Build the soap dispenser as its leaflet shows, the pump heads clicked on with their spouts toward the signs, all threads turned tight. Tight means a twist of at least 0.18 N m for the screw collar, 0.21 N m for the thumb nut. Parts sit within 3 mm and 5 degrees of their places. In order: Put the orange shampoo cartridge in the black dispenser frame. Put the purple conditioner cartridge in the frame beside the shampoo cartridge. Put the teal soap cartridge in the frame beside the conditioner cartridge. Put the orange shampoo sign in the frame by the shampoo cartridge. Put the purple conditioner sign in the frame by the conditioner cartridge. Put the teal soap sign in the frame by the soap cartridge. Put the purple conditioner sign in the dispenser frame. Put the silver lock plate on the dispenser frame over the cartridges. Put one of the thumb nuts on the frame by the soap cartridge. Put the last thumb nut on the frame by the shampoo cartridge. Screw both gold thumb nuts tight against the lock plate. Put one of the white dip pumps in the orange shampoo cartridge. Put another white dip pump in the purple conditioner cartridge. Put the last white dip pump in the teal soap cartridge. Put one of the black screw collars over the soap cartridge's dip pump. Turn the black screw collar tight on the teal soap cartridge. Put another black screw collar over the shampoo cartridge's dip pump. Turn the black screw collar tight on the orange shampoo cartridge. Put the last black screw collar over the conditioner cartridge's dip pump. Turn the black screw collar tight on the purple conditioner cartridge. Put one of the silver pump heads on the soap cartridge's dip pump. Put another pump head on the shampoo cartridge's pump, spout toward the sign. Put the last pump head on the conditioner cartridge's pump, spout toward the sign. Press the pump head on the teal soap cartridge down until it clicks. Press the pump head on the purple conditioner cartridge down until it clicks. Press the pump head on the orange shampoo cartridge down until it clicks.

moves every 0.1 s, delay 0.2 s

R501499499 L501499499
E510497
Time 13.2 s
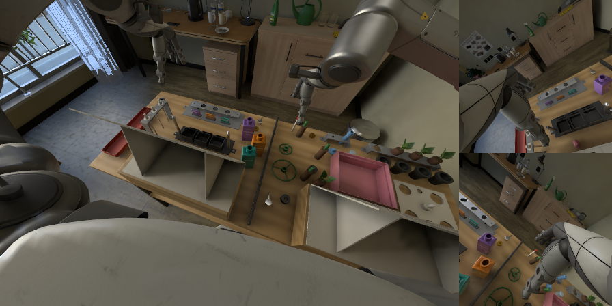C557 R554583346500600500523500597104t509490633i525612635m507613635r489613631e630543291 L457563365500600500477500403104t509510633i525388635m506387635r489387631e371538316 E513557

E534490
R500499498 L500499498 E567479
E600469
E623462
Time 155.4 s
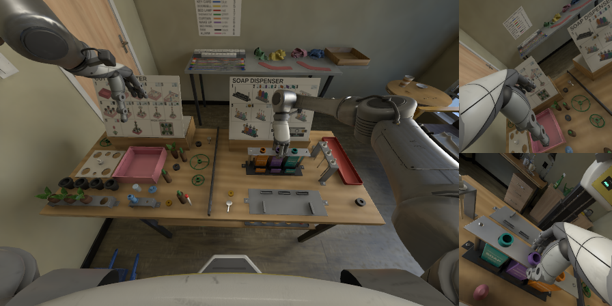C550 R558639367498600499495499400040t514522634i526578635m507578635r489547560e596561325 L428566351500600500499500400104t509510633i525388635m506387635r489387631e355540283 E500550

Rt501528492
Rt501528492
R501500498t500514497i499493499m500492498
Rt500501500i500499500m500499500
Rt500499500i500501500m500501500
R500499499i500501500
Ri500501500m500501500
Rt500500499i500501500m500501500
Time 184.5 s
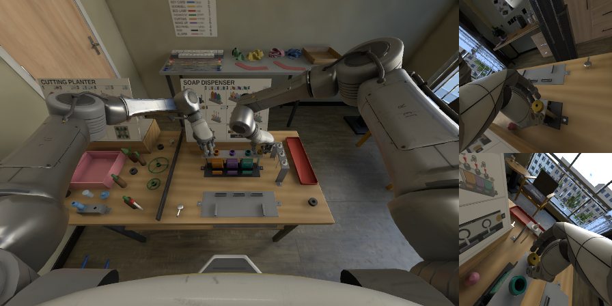C550 R536636365500600500598500522032t515526634i526575635m507575635r489543571e574535332 L470636365499600500433499574032t515473634i526425636m506425636r489456571e404560327 E500550

L501499499
hold
Rt501503500i500498500m500497500 L501499498501501500500t500498501i500505500m500504500
R501499498500502500500t501505500i500496500m500496500 L500499498501502500500t501496501i500506500m500505500
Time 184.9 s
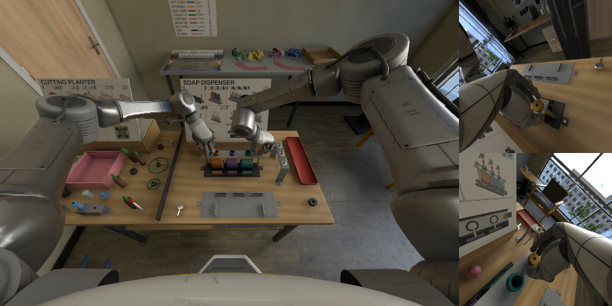C550 R535637365500600500595500531032t515526634i526575635m507575635r489543571e574534332 L470637365499600499426500567032t515473634i526425636m506425636r489456571e401560325 E500550

R501499499500504500500m500496500 L500499499500503500500t501496500i500506500m500505500
R500499499501504500500t501504500i500496500m500495500 L501499499500504500500t501494500i500506500m500506500
R500499499501507500500t501504500i500496500m500495500 L501499499500508500500t500497499i500502499m500501499
R500499499500514500500i500496500m500501500 L500499499500514500500t501493498i499504498m500502498r500500498
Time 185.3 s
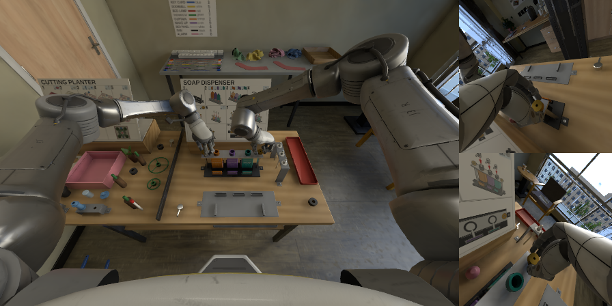C550 R535636365500600500596500528025t515530634i526571635m507571635r489543571e574535332 L470636365500600500428500569024t515470635i526430636m506430636r489456571e401560326 E500550

R500500499500526500500t500503499i500499500m500498499 L500499499500527500500t501488496i498506497m500504497r500500497
R501500499500542500500t501510497i499497499m499495498r500500498 L501499499500543500500t501487496i499506498m500506498r500500497
R501499499500553501500t501516495i498493498m499491497r500500497 L501499499500554500500t501487497i499507499m500507498r500500497
R501499499500556501500t502518494i498492497m499491496r500500497 L502498499500557500500t501486496i499508498m500508497r500500497
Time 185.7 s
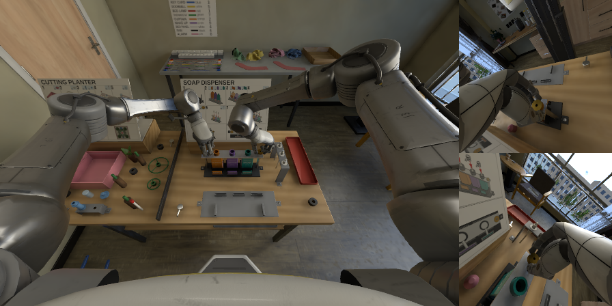C550 R535636365500600501600500506022t515532635i526569636m507571635r489543571e572538333 L470637365500600500446500584020t516468634i526431635m506431635r489456570e407560328 E500550

R501499499500556500500t501517495r500500497 L501498498500557501500t501484495i498509498r500500497
R501499499500556500500t501518495i499491498m500491497r500500497 L501498498501558501500t501484495i498509497m500509497r500500497
R501499499500556501500t501517495i499491498r500500497 L501498498501558501500t501484495m500508497r500499497
R501499498501556501500t501517494r500501497e521518495 L500498498500558501500t501485495r500499497
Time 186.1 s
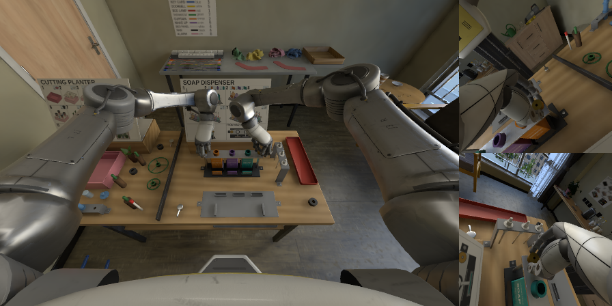C550 R535636365501600500573500432020t516533634i525569635m506569635r489543568e572549332 L470637365501600500524500597019t516467634i526432635m506431635r489456566e425557333 E500550

R501499498501556500500t501517495r500501497 L500498499500558501500t501484495r500499497
R501499498500556500500t501518494r500501497 L500499499500557501500t500484495
R501499498500556501500t501518495r500501497 L500498499501557500500t500484495r500499498e501471499
R500500498501556501500t501518494m500492497 L500498499501558500500t500484495
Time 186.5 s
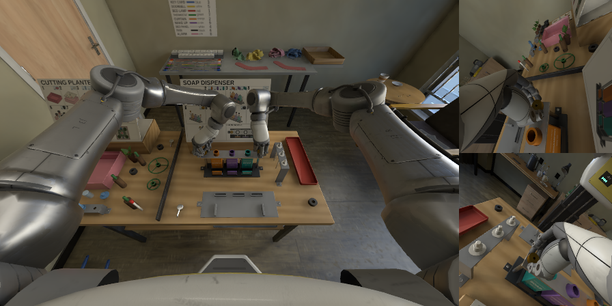C550 R535637365501600500498500400020t516533634i526568635m507568635r489544564e581557330 L470637365501600499589500546019t516467634i526432635m506431635r489455562e432547334 E500550

R500499498501550501500t501518494r500501499 L500498499500550500500t500484495r500498499
R500499498501538501500t501518494r500502499 L500498499500538500500t500484495
R500499499501524501500t501518494 L499498499500524500500t500485495
Rt501518494 L500498499500511500500t500484495
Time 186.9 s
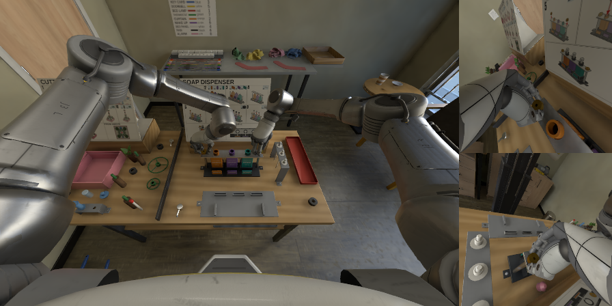C550 R535636365501600499426500432020t516532634i525568635m507568635r489545561e600559323 L470636365500600499594500466019t516467634i525432635m506431635r489454560e429534334 E500550

R499499498501502501500t501518495 Lt500484495
Rt500515496i499493498m499493498 Lt500484495
Rt500512497i499495498m500495498 Lt500484495i499508498
R500499499500499500500t500507498i500497499m500497499 L500498499501498500500t500492498i500504499m500504499
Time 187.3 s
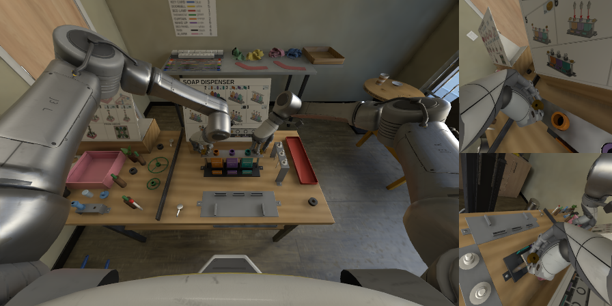C550 R536636365500600499414500450020t516533634i526568635m507568635r489547560e607559319 L470636365499600499584500446019t516467634i525432635m506431635r489453560e428532333 E500550

R500499499500496500500t500501500i500500501m501500500 L500498499501496500500t500501500i500501500m500501500
R499499499500490500500t500500499i500501500 L500499500500489499500i500499500m500499500
R499499498500481500500t500499500m500501500 L500499500500480499500
R500500499501469499500 L500499499500468500500t500501500i499499500m500499500
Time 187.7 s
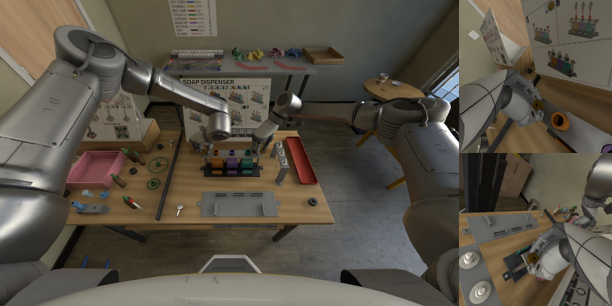C550 R536636365500600499415500448021t516532634i526569636m507569635r489547560e606559320 L470636365499600500585501448020t516468634i526432635m506430635r489453560e428532333 E500550

R499500499501456499500t500499500i500501500m500502500 L499500499500455500500i499499500
R499499499500448499500t499496500i500505500m500505499 L499500499500447500500t499504500i499496500m500497500
R498498499500445499500m500505499r500498505e448493519 L499500499500444500500i500496499m500497499
R498498499500444499500m500504500 L499499498500444500500t500502500m500497499
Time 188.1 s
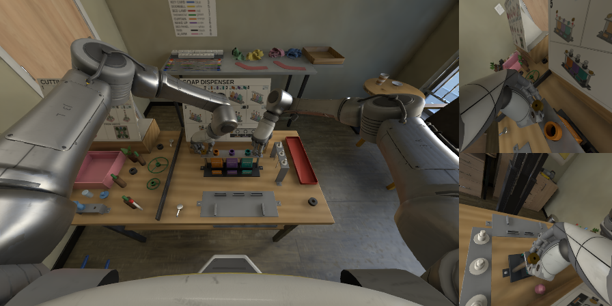C550 R535636365500600501446500416024t515531634i526570635m507571636r489547560e595559325 L470636365500600500600500491024t515469634i525430636m506429636r489453560e431538334 E500550

R499498498500444498500i500501500m500501500r500499506 L499499498500444499500i500499500
R499498498500444498500r500499506 L498500498500444499500t500501500r500502505
R499498498500444499500r500499505 L498500498500444500500r500503507
R499498498500445499500r500498504 L499500499500445500500r500503507
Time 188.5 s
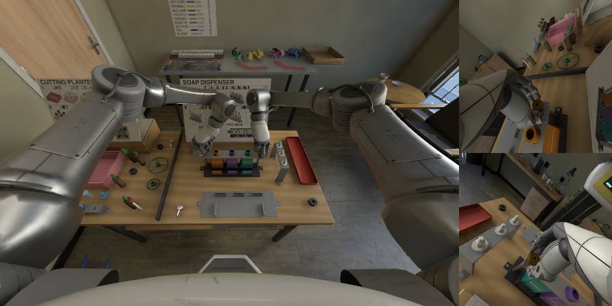C550 R535636365499600500525500403033t515527634i526575636m507576635r489545565e578555331 L470636365500600500573500569030t515472634i525426635m506425635r489453560e431550334 E500550

R500499498501444499500r500499502 L499499499501444499500i501499500r500501506
R500499499501444499500e493473502 L499499499501444499500r500501504e460511490
R500498499500445499500 L499499498501444499500r500500503
R500498498500451499500 L499499498501451499500
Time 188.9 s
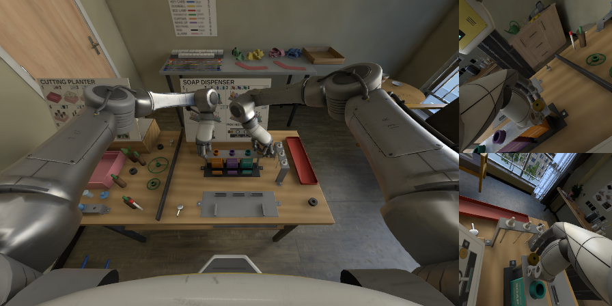C550 R535636365499600500588501453032t515527634i526575635m507575635r489543571e572546332 L470636365500600500498500600031t515473634i525426635m506425635r489456568e420559332 E500550

R500499498500463500500 L499499498500462499500r500500501
R501499498500477500500 L500499499500476499500
R501499499500490500500 L501500499501490499500
hold
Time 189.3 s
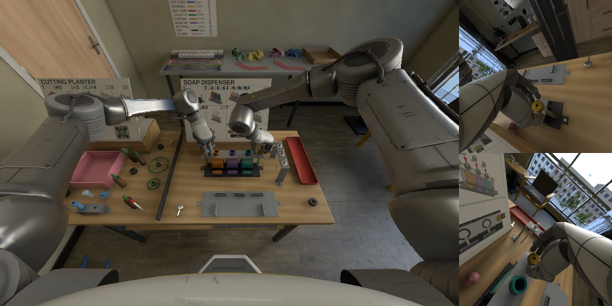C550 R536636365500600500598500522032t515527634i526575635m507575635r489543571e574535332 L470636365500600500433500574032t515473634i526425635m506425635r489456571e403560326 E500550

hold
hold
R501499498500502500500t500503500i500496500m500497500 L501499498500502500500t500497500i500503500m500502500
R501499498501503500500t501504500i500495500m500496500 L501499498500503500500t501496500i500505500m500506500
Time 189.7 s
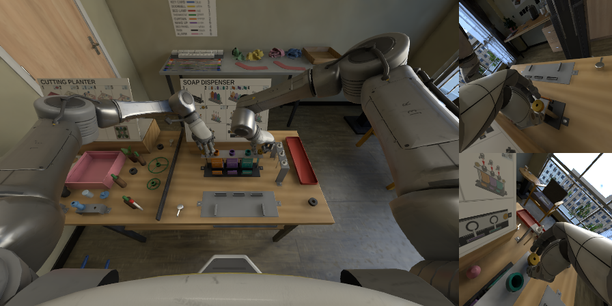C550 R535636365500600500595500531032t515527634i526575635m507575635r489543571e574534332 L470636365500600500426500567032t515473634i526425635m506425635r489457571e400560325 E500550

R501499499501504500500i500495500m500496500 L501499499500503500500m500504500
R500500499500505500500t501504500i500494500m500496500 L500499499501504500500t501496500i500505500m500504500
R500500499500510500500m500496500 L500499499501511500500t500502500i500505500m500504500
R500499499500519501500t501503500m500496500 L501499498500520500500
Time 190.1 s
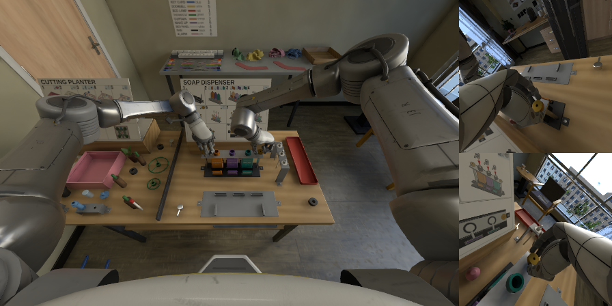C550 R535636365500600501596500527025t515530634i526571636m507572635r489543571e574534332 L470636365501600500428500570025t515470634i526429635m506429635r489457571e401561325 E500550

R501499499500535501500t500504499i499497499m499497499 L501499499500535501500t500497499i499501499m501500500
R501500499500549500500t501511497i498494498m499494498r500500497 L501499499500549501500t501489497i499504498m500502498r500500498
R501500499500555500500t501517495i498491497m499491496 L501499500500556501500t502482495i498508497m500505497r500500497
R500500498500556500500t501517495m500492497r500500497 L501499499500557501500t501483495i498509497m500507497r500500497
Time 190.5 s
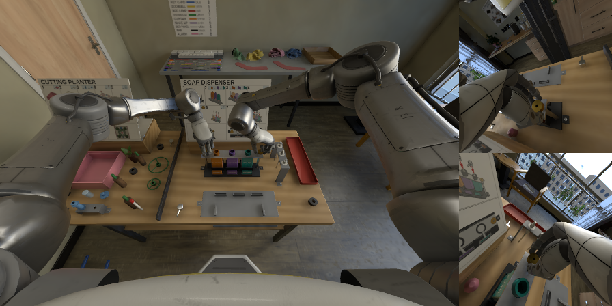C550 R535636365500600501600500497022t515532634i526568636m507570636r489543571e572539333 L470636365501600501453500588023t515471634i526431636m506432635r489457571e409560329 E500550

R500500498500557500500t501517495i499490497m500491497r500500497 L501498498500558501500t501485496r500500497
R501500498501557501500t501517495r500500497 L501498498500558501500t501486496i498510497r500500497
R501500498501556501500t501516495r500500497e518521496 L500498498501558501500t501485496r500500497
R501500498500556501500t501517495r500501497 L500498498501557501500t500485496r500500497
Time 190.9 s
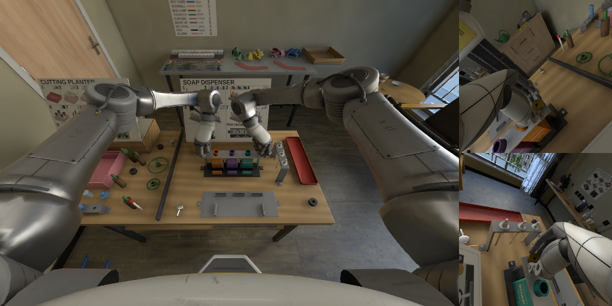C550 R535636365501600500564499423019t516533634i526567636m506569635r489543567e572550332 L470637365502600500534500594019t516467633i525431635m507432634r489457568e426556333 E500550

R500500499500557501500t501517495r500501497 L500498499501558501500t500485496i499509498r500499497
R500500499501556500500t501517495r500501497 L500499499500557501500t500485496r500499497e506472500
R500500498501556500500t501517495 L500499499500557501500t500485496r500499497
R500500499501555501500t501517495r500501498 L500499499500555500500t500485495r500499498
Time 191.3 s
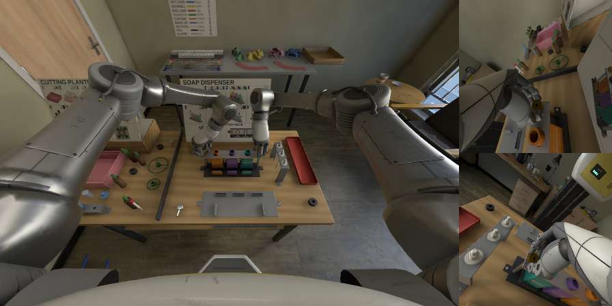C550 R535636365501600500485500401018t516533634i527567635m506568635r489544563e584558329 L470637365501600500593499536019t516467633i526431635m507432634r489456564e431546334 E500550

R500500499501545501500t501517495 L499499499500545500500t500486495i498509497
R500500499501532501500t501517495r500502499 L499499499500532500500t500486495r500498499
R500500499501517501500t501517495 L499499499500516500500t500486496
Rt501517495 Lt500485496
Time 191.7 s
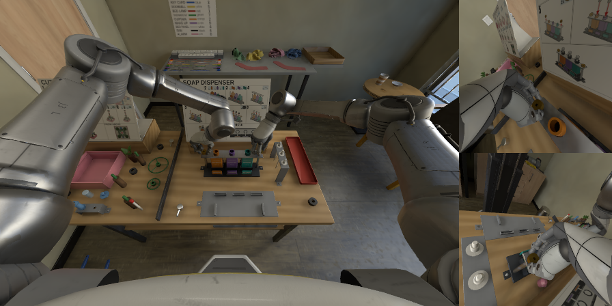C550 R535636365502600499420501439018t516533634i527567635m506568635r489545561e603559322 L469637365500600499591500459019t516466633i526431635m507431634r489455561e429534334 E500550

Rt501517495i497490497 Lt500485496
Rt501517495 Lt500485496
Rt501517495 Lt500485495
Rt500517495 Lt500485495
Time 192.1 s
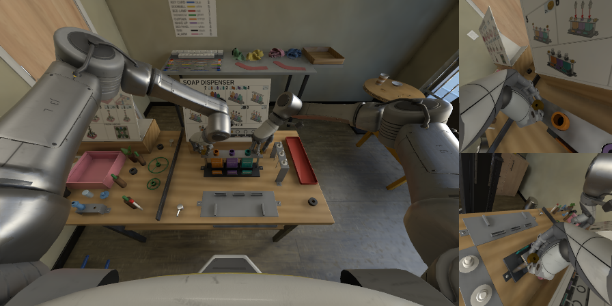C550 R535636365501600499412500452018t516533634i527567635m506568635r489547560e607559319 L470637365499600499585500447019t516467633i526431635m507432634r489453560e428532333 E500550

R500500499500500500500t500517495 Lt500485495
Rt500517495 L499499500t500485495
Rt500517495 Lt500485495
Rt500517495 Lt500485496
Rt500517495 Lt499485496
Rt500517495 Lt499485496
R500500499500499500500t500508498i499495499m500496499 L499499500500499500500t500492498i499504499m500503499
R500500499500496500500t500499500i500499500m500499500 L499499500500497500500t500500499i500499500m500499500
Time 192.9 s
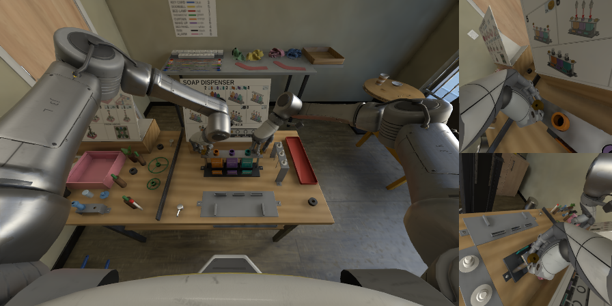C550 R536636365500600499412500452018t516533634i526567636m506568635r489547560e607559319 L469637365500600499585500447019t516467634i526432635m507432634r489453560e427532333 E500550

R500500499500490500500i500501500m500501500 L499499499501490500500t500500499
R499500499500481500500t500499500 L499499499501481500500t500500499i500499500m500499500
R499500499500469499500i500501500m500501500 L500499500500469500500i500499500m500499500
R499499499501455499500t500499500i500501500 L500500499499455500500t500500501i500499500m500498500
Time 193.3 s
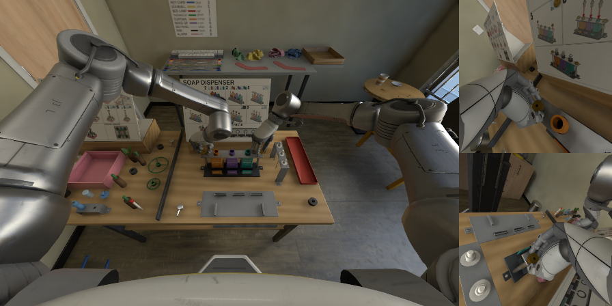C550 R536636365500600499418500443022t515532634i526569636m506570636r489547560e606560320 L469636365500600500590500456022t515469633i526430635m507431634r489453560e428533333 E500550

R498499499501447499500t499495500i500505500m500504500 L499500499500447500500t500502500i500497500m500497500
R497498499500444499500t499494500i499506499m501505499r500498505 L498500499500444500500i500497500m500497500
R498498499500443499500t499496500m501505499r500497507e451489516 L499499498500444499500
R498497498500444499500t500499500i500502500m501501500r500498508 L499500498500444499500t500501500i500498500r500501502
